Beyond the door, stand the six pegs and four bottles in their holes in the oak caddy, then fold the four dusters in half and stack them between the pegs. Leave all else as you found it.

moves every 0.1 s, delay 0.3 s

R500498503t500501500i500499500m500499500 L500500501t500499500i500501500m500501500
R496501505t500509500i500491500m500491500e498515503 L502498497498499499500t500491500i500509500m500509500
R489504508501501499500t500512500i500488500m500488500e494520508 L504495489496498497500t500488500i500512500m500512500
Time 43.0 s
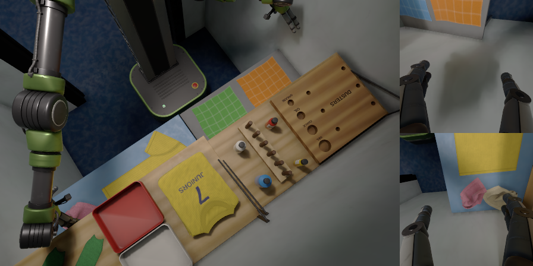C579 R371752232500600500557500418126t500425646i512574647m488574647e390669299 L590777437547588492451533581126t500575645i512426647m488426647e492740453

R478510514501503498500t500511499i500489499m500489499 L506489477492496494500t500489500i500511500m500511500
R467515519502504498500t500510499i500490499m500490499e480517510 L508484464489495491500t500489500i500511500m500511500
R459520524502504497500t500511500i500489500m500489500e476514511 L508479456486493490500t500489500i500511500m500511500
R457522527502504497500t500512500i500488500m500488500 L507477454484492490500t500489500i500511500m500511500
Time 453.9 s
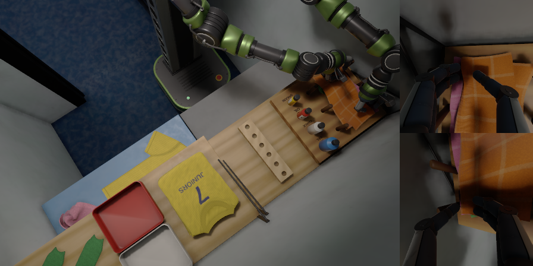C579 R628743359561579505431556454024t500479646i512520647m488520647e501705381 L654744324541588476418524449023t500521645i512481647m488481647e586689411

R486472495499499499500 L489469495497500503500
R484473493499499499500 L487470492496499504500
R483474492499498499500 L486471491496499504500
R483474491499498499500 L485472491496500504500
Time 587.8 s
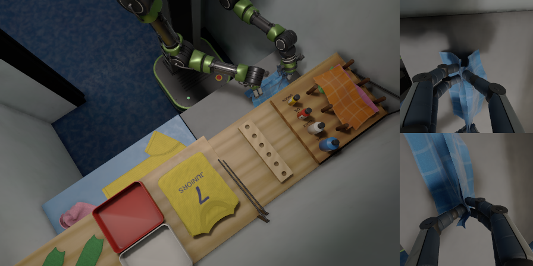C579 R566829367537589473533460415000t500492642i512506645m488508645e469779396 L602828391511599495542491410001t500501643i512480645m488485646e530783473

R495481506498501493500 L497480504498500496500
R495480506498502493500 L497480504498500496500
R495481506498502494500 L497480504498501496500
R495480506498502494500 L497479504498501496500
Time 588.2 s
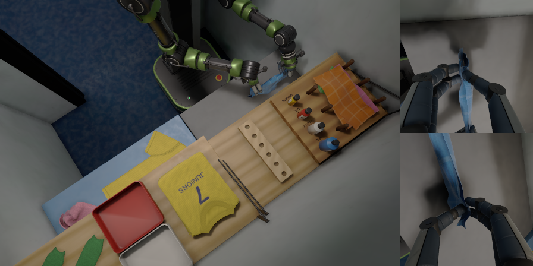C579 R565823369544584469529454416000t500492642i512506645m488508645e464781398 L602822392515599492541487410001t500501643i512480645m488485646e528783475

R495480506498502494500 L497479504498501497500
R495480506498501493500 L497479504498501497500
R495481506498501493500 L497480504498500496500
R496484505498501494500 L497483503498500497500
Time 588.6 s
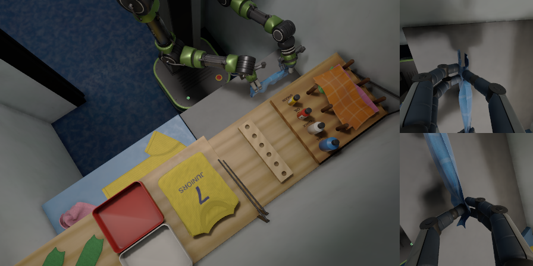C579 R564816371549580466523450416000t500492642i512506645m488508645e459782400 L601815393519598490539483410001t500501643i512480645m488485646e526782477

R497487504 L497487502498500497500
R498491503499501498500 L498492502
L499496501
hold
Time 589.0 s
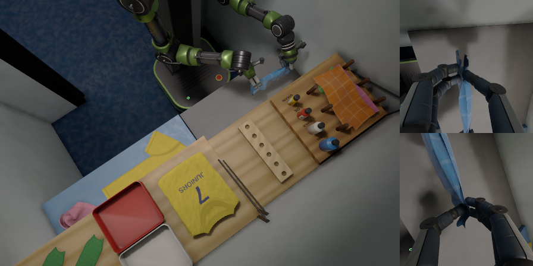C579 R563810372554576464518447417000t500492642i512506645m488508645e456782401 L600809394523597488538479410001t500501643i512480645m488485646e525782478

hold
hold
hold
R499498500 L499498501
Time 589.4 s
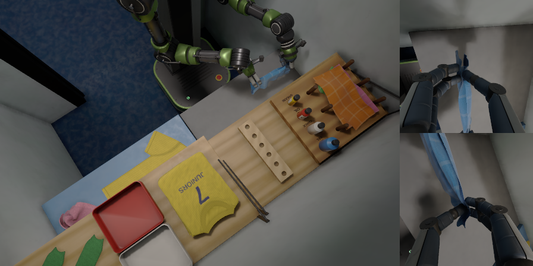C579 R562809373555575463517447417000t500492642i512506645m488508645e456782402 L600807394524596487538478410001t500501643i512480645m488485646e525782479

R499494500e499495500 L499494501e500495499
R499488500e499489500 L499488501e500489499
R499482500e499481500 L499481500e500481499
R499476501e499476500 L499475500e501476499
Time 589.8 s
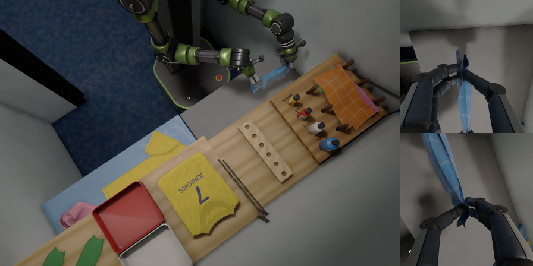C579 R562808373555575463517447417000t500492642i512506645m488508645e456782402 L600807394524596487538478410001t500501643i512480645m488485646e525782479

R499470501e500473500 L499470500e501473499
R499466501e501472500 L499466501e502473498
R499467500e501473500 L499468501e501473498
R499470500e500473500 L500470501e501474499
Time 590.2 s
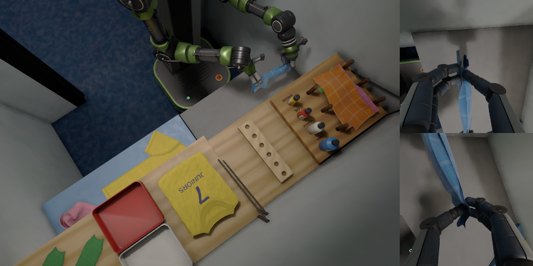C579 R562802373555575463517446417000t500492642i512506645m488508645e456775402 L600801394523596487538478410001t500501643i512480645m488485646e525775479

R499472500e499473500 L500472500e501473499
R499472501e499472500 L499472500e501473499
R499473501e499472500 L499473500e500472500
R499473501e499472500 L499472501e500472500
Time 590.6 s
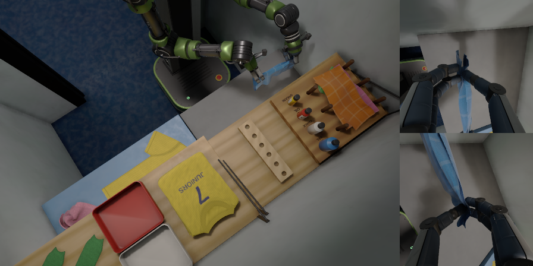C579 R562792373555575463517446417000t500492642i512506645m488508645e456766401 L600791394524596487538478410001t500501643i512480645m488485646e525766478

R498472500e499472500 L499472501e500472500
R498471500e499472500 L499471501e500472499
R499472500e499472500 L499472501e500472500
R499472501e499472500 L499472501e500472500
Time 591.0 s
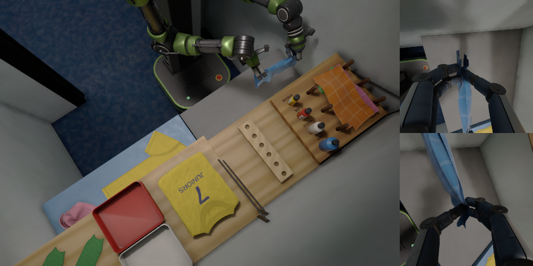C579 R562783373555575463517447417000t500492642i512506645m488508645e456757401 L600782394524596487538478410001t500501643i512480645m488485646e525757478

R499473501e499472500 L499472500e500472500
R499471501e500472500 L499471500e501472499
R499472500e499472500 L499472500e501472499
R499470500e500472500 L499471501e501472499
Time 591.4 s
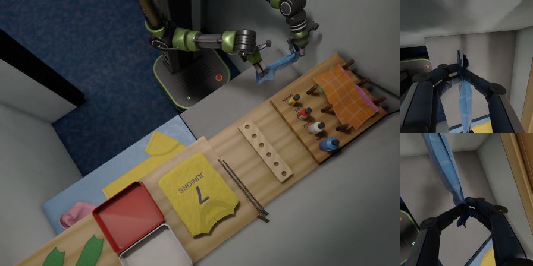C579 R562774373555575463517447417000t500492642i512506645m488508645e456748402 L600773394523596487538478410001t500501643i512480645m488485646e525747478

R499472500e499472500 L499472501e500472500
R499471500e500472500 L499471501e500472499
R499472501e499472500 L499472501e500472500
R499475501e498472500 L499475501e500472500
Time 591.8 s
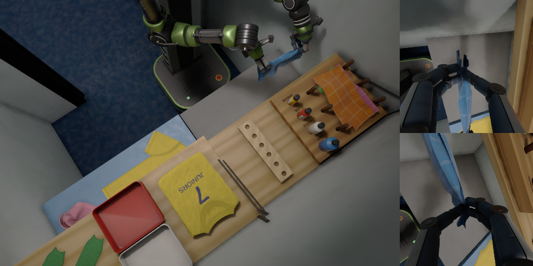C579 R562764373555575463517447417000t500492642i512506645m488508645e456739401 L600763394523596487538478410001t500501643i512480645m488485646e525738478

R499480501e497475501 L499480500e499475501
R498488500e498483501 L499487500e499483501
hold
hold
